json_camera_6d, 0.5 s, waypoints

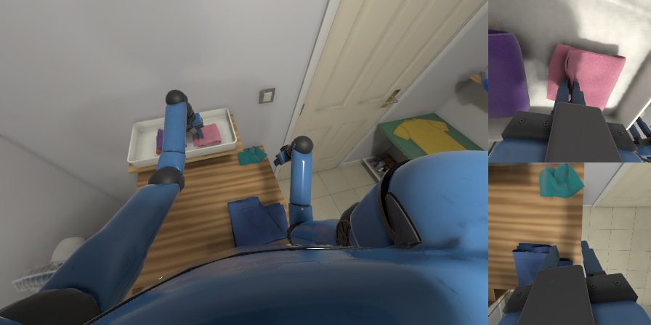R 185 -6 823, -15 25 96, 91 -35 23, 45. L -221 -133 812, 15 46 87, 95 -30 -1, 9. Base. Camera 1749, 0 -55 -84
{"right": {"position": [0.185, -0.006, 0.823], "rotation": [-0.394, -0.901, 0.180, 0.908, -0.350, 0.232], "gripper": 0.045}, "left": {"position": [-0.221, -0.133, 0.812], "rotation": [-0.263, -0.834, 0.486, 0.953, -0.304, -0.006], "gripper": 0.009}, "base": [0.000, 0.000, 0.000]}

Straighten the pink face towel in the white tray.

{"right": {"position": [0.185, -0.006, 0.823], "rotation": [-0.394, -0.901, 0.180, 0.907, -0.350, 0.232], "gripper": 0.045}, "left": {"position": [-0.219, -0.133, 0.812], "rotation": [-0.262, -0.834, 0.485, 0.953, -0.304, -0.008], "gripper": 0.003}, "base": [0.000, 0.000, 0.000]}
